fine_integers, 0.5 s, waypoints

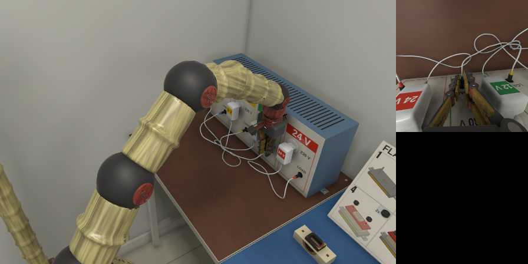R 777 92 89, 18 11 -98, 15 98 14, 9. Base. Camera -22 -417 883, 53 59 -62, 75 -66 1
77743,9166,8928,2468,29504,1909,950,0,0,0

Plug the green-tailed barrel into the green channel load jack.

77912,9169,8939,2480,29468,1908,2366,-19,4,2
